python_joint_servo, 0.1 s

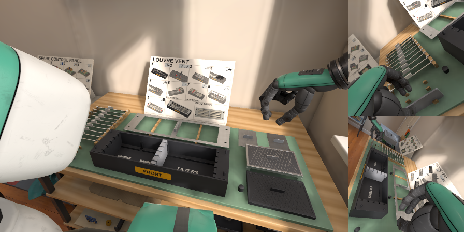R joints 113 92 -69 95 129 -88 -43, 427 -400 264, 11 16 -98, 53 82 19, 14, tips 15 33 124, 24 61 125, 6 61 125, -10 41 66, -21 39 60. L joints 106 92 -90 136 65 -57 43, 469 276 84, 12 -2 -99, -98 15 -12, 26, tips 15 -26 124, 23 -67 125, 6 -67 125, -10 -40 66, -22 -39 59. Torso joints 177. Base. Camera 24 -216 499, 84 12 -52, 14 -99 -1
right.servo_j([1.964, 1.611, -1.196, 1.663, 2.259, -1.544, -0.754])
right.gripper.move(0.014)
right.move_thumb(0.015, 0.033, 0.124)
right.move_index(0.024, 0.061, 0.125)
right.move_middle(0.006, 0.061, 0.125)
right.move_ring(-0.010, 0.041, 0.066)
right.move_little(-0.021, 0.039, 0.060)
left.servo_j([1.843, 1.614, -1.568, 2.372, 1.127, -1.003, 0.747])
left.gripper.move(0.026)
left.move_thumb(0.015, -0.026, 0.124)
left.move_index(0.023, -0.067, 0.125)
left.move_middle(0.006, -0.067, 0.125)
left.move_ring(-0.010, -0.040, 0.066)
left.move_little(-0.022, -0.039, 0.059)
torso.move(0.177)
base.move(0.000, 0.000, 0.000)

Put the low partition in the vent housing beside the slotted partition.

right.move_index(0.024, 0.062, 0.125)
right.move_middle(0.006, 0.062, 0.125)
left.servo_j([1.830, 1.612, -1.578, 2.373, 1.105, -0.990, 0.757])
left.gripper.move(0.020)
left.move_thumb(0.015, -0.031, 0.124)
left.move_index(0.023, -0.062, 0.125)
left.move_middle(0.006, -0.062, 0.125)
left.move_ring(-0.010, -0.040, 0.065)
left.move_little(-0.021, -0.039, 0.059)
